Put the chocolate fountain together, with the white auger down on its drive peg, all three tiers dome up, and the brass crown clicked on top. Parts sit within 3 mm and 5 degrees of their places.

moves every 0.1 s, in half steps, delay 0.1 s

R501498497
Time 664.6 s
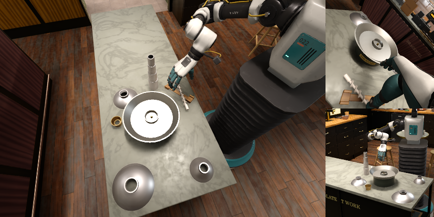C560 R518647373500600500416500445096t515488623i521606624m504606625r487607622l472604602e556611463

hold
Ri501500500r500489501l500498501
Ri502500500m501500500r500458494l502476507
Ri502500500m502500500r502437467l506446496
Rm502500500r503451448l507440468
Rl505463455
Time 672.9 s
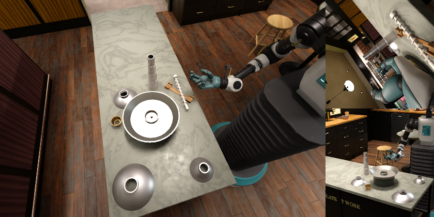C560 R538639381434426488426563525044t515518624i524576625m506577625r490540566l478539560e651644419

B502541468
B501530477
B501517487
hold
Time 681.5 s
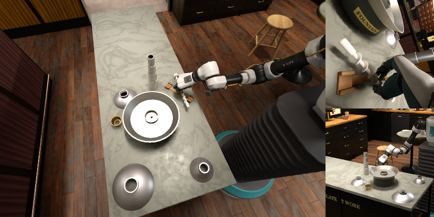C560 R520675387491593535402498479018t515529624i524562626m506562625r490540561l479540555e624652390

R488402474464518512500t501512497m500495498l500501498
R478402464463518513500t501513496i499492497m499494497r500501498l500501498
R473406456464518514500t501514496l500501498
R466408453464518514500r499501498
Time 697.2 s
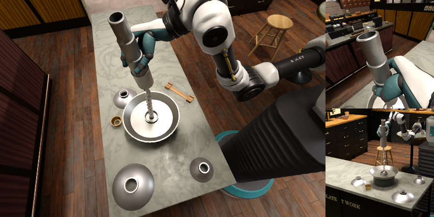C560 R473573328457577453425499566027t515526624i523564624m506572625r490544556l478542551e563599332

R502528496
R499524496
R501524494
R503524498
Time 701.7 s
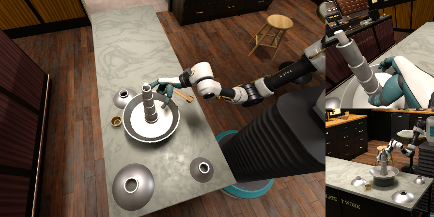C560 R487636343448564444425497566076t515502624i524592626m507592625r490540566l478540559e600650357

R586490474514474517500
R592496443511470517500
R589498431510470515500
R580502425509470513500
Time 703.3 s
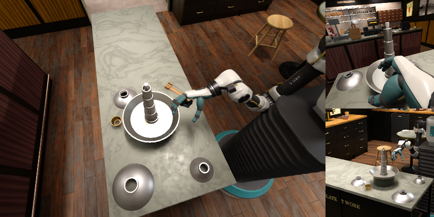C560 R515637320461564434408475529076t515501624i524592626m507592625r490540566l479539560e621659349

R496500501 B508477561
B509475567
B510475567
B509476562
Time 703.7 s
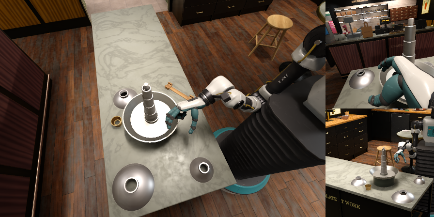C560 R510637306472564429404475515076t515501624i524592626m507592625r490540566l479539560e611659350

B507480553
B505486538
B503492522
hold
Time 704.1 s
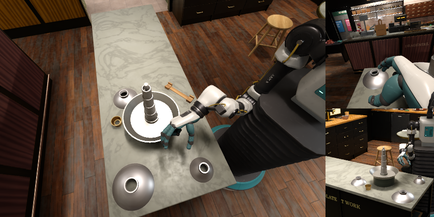C560 R507637290484564425403475499076t515501624i524592626m507592625r490540566l479539560e601659349

hold
hold
hold
hold
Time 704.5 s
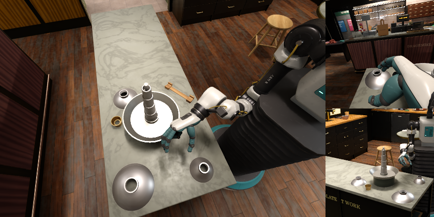C560 R508637288485564425403475498076t515501624i524592626m507592625r490540566l479539560e600659349

hold
hold
hold
R486502490502500499500
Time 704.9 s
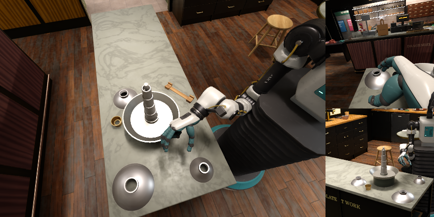C560 R507637289485564425403475498076t515501624i524592626m507592625r490540566l479539560e600659349

R465508480505500497500
R439516466508500494500
R422522456512500492500
R412524448513500491500
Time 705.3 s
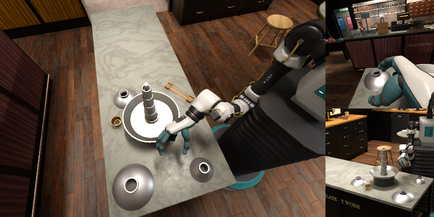C560 R501639285486567427403477497076t515501624i524592626m507592625r490540566l479539560e594657347

R410526444515500490500
R411526442515502490500
R411526442515502490500
R411526442515502490500
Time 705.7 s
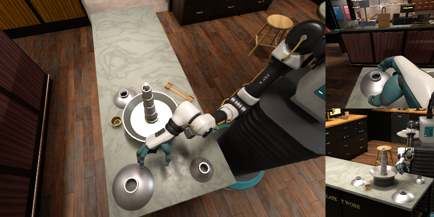C560 R481646274492575434401485495076t515501624i524592626m507592625r490540566l479539560e574646335

R415528444517502489500
R426532453517502489500
R439536459515500490500
R456538469513500491500
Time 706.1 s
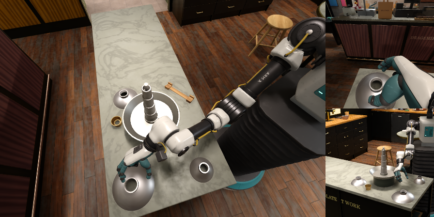C560 R465653264498582443400494495076t515501624i524592626m507592625r490540566l479539560e561631325

R475536481512500492500
R492530491508502494500
R501516497
hold
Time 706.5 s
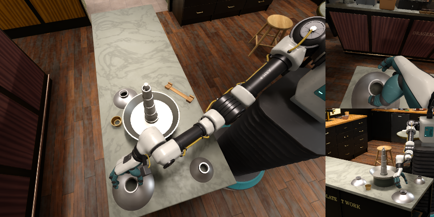C560 R460660261503586448400500495076t515501624i524592626m507592625r490540566l479539560e556623322

hold
R503516501
R503534501500498500500t500503500i500497500m500497500
R503550501t500507501i500498500m500498500r500500499
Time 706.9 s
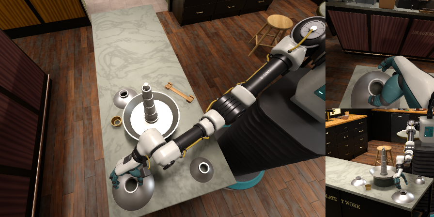C560 R460661261502586448400500495076t515501624i524592626m507592625r490540566l479539560e556623322

R502548499i500496500m500496500
R503540501t500506500i500496500m500495500
R503526501i500495500m500495500
R503512501t500503500i500495500m500495500
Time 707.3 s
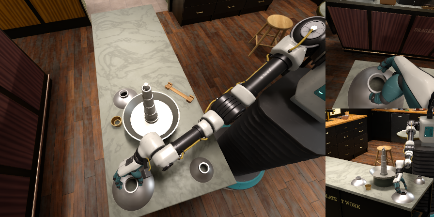C560 R460671261503586448400500494065t515508625i524588625m507588625r490540566l479539560e556622321

Rt500504500i500495500m500495500
Rt500504500i500495500m500495500
Rt500499500i500495500m500495500
Rt500499500i500499500m500499500
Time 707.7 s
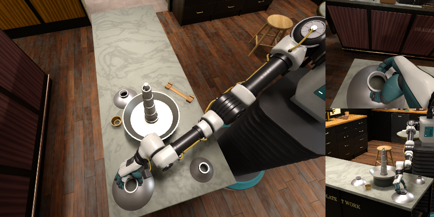C560 R460673261503586448400500494055t515512624i524582626m507582625r490540566l479539560e555622321

Rt500506500i500499500m500499500l500500499
Rt501512499i500498500m500498499r500500497l500500498
R504496499t501513499i499495500m500496499l501500497
Ri499494499m500495499r500500497
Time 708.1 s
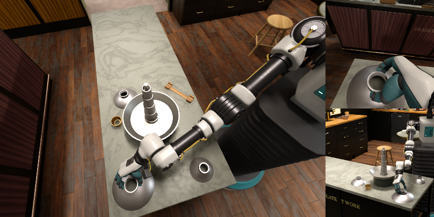C560 R460673261503586448400500494053t515513624i524581626m507582625r490540564l479539558e555622321

Rt500511499i499492499m500493499r500500497l501501497
Rr500500497
Rr500500497l500500498
Rr500500497l500500498
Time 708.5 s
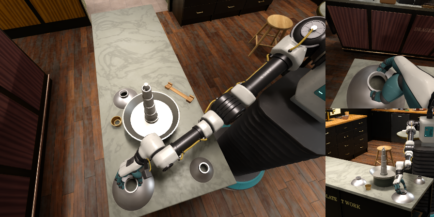C560 R460673261503586448400500494053t515513624i524580625m507581625r490540560l479540555e555622321

R503484501
R503464501
R502436503501496502500t501512499r500501498l500501498
R501410509501490502500
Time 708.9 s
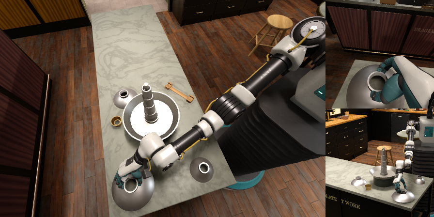C560 R460668261503586449400500493053t515513624i524580625m507581625r490540558l479540552e556623322

R499394520500486500500
R498386530500484500500i500494500r499501499l500501499
R498384540500486500500
R500384543500486500500
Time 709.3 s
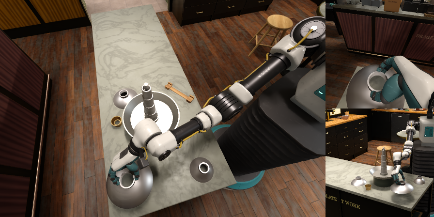C560 R459648266508586449401499484053t515513624i524580626m507581625r490541556l478541551e553622326

R501384548500486500500i499494499r500502500
R503386548500486500500
R506388552499488498500
R507388553499488498500
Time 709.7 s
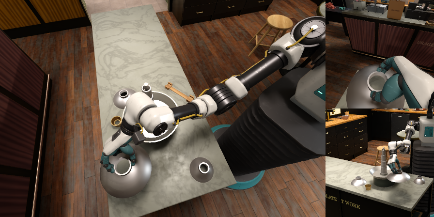C560 R459627276512586450403500476053t515513625i524580625m507581625r490543556l478542551e547618331

R511390555500488500500
R512390557500488500500
R515392559500488500500
R517396561500488500500
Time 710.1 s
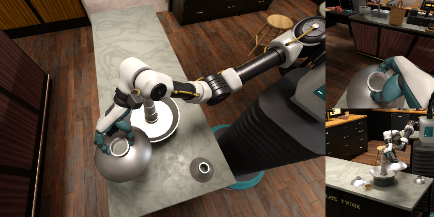C560 R461609285516586451405500469053t515513625i524580625m507581625r490543556l478542551e542612336

R519398564500490500500
R521398568500490500500
R526404572500488500500
R529410577500488500500
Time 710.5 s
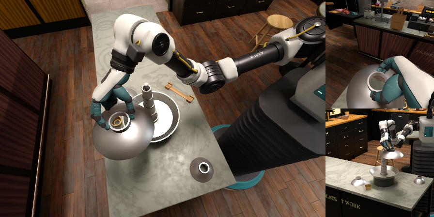C560 R465587300519586452408499461053t515513625i524580625m507581625r490543556l478542551e535601346

R532424584500488500500
R538436593500488500500
R543454601500488500500
R547472606500488500500
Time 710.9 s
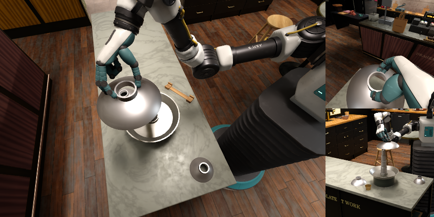C560 R471575318523586454411499454053t515513625i524580625m507581625r490543556l478542551e532596361

R544500598500486500500
R538530583502484499500
R528546553501486497500
R516548523t502512499m499494499
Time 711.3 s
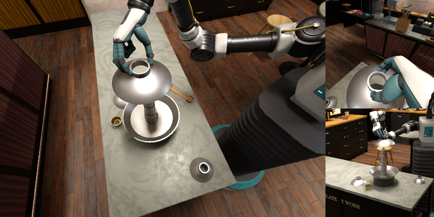C560 R478578334527586457415499447053t515513624i524580625m507581625r490543556l478542551e534598379

R508536504
R503518498
hold
hold
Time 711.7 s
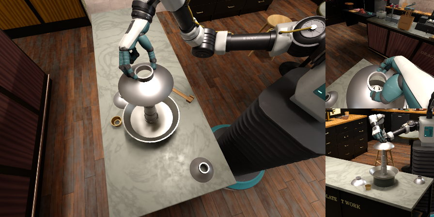C560 R479585335528586457416500445053t515513625i523580625m506581625r490543556l478542551e538602388

hold
R503510501501500502500
R502526499502500503500
R503544498
R503552498
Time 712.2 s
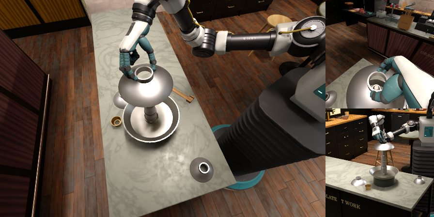C560 R479588335528586458416500445053t515513625i523580625m506581625r490543556l478542551e539603390

R504564499
R503572501
R503578501
R503576501
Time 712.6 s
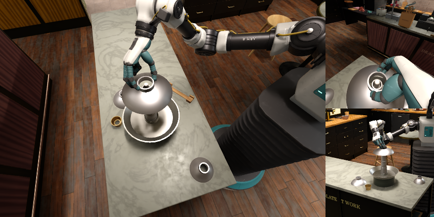C560 R479600335527587458416500445053t515513625i523580625m506581625r490543556l478542551e544608397

R503576498
R503576498t500512499
R503572498
R503564501
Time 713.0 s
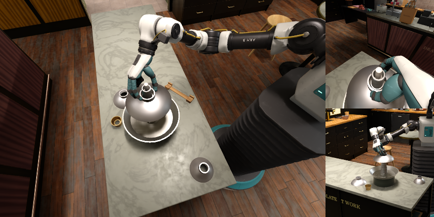C560 R479618335527586458416499445053t515513625i523580625m506581625r490543556l478542551e550613403

R503548501
R503538501
R502538499
R502548499
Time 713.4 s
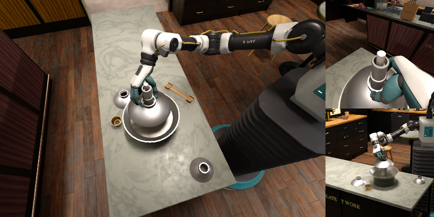C560 R479627335527586458416499445053t515513625i523580625m506581625r490543556l478542551e553616405

R503552501
R503550501
R503538501
R503526501
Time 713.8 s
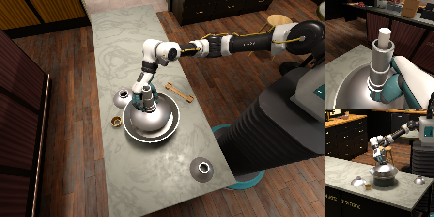C560 R479639335527586458416499445053t515513625i523580625m506581625r490543556l478542551e555621404

R503510501
hold
hold
hold
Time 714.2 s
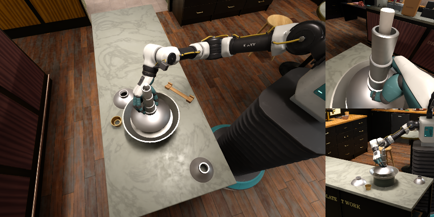C560 R479642335527587458416499445053t515513625i523580625m506581625r490543556l478542551e556621404

R503496498t500506500i500497500m500497500
Rt499500500i500499500m500499500
Rt500498500i500502500m500502500
Rt500496500i500504500m500504500
Rt500495500i500507500m500506500r500499502l500499501
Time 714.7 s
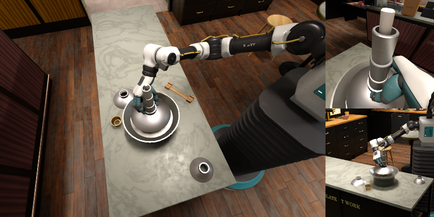C560 R479642335527587458416499445055t515511625i524581625m506581626r490543556l478542551e556621404

Ri500505500r500498505l501498505
Rr500499504l500499504
Rr500497504l500499503
R497490509t500498500i500502500m500502500r500498504l500499504
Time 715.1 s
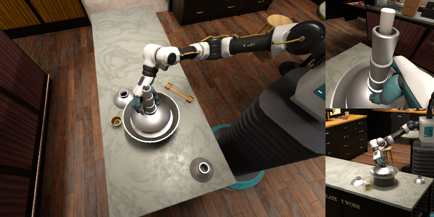C560 R479642335527587458416499445066t514506625i524587625m506587625r490542560l478540554e556621404

R488480525l501499504
R476466543i500502500r500500502
R467454558500502500500r500500502
R460456563500510500500l500500501
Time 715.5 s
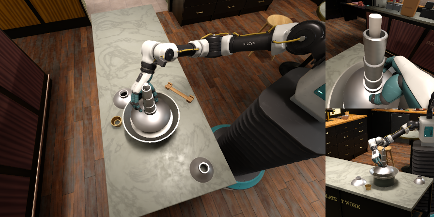C560 R476639339527587458416499445069t514505625i524589625m506589625r490540564l479539558e555618405

R456468560502524499500r500501501
R454490554503536498500
R451506552503542498500
R447522550503542501500
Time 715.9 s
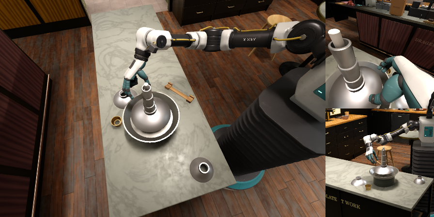C560 R467633351522587455410501457070t514505625i524589625m506589625r490540566l478539559e553612407

R446530548503542501500
R446534548501544502500
R447536547501544502500
R450538548501542502500
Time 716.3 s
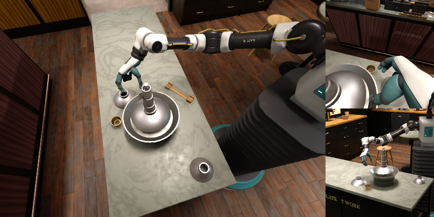C560 R455639361509587452401502484070t514505625i524589625m506589625r490540566l478539559e553615406

R452540547499542503500
R453540545499542503500
R458540545501542504500
R463542539499542503500
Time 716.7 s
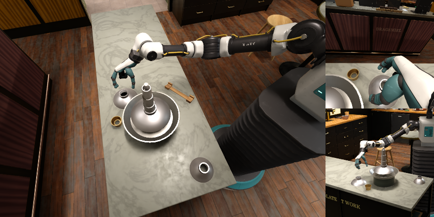C560 R443649371493587451401501516070t514505625i524589625m506589625r490540566l478539559e552620398

R472548533499540503500
R479544523501536502500
R491538511501528502500
R499524503500518500500
